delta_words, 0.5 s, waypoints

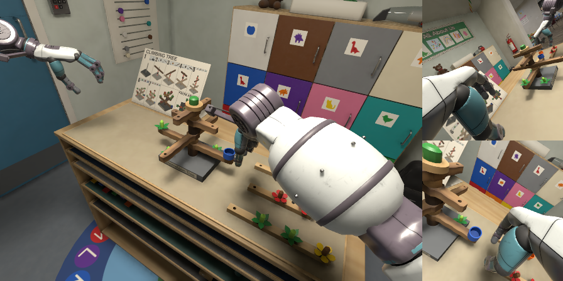R 124 418 494, -7 100 3, 47 0 88, 19, tips 21 31 153, 23 85 154, 9 54 92. L -439 329 761, 40 91 14, -86 42 -30, 74, tips 22 -11 153, 34 -105 155, 9 -105 155. Base. Camera 572, 4 59 80, 100 -7 0

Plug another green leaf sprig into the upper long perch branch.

R right 50 down 32 near 100 tipaway 2 ccw 13 tipleft 7 close 8t500507500i501491499m500500499 L left 1 tipaway 0t500500500i500500500m500500500 B500500500
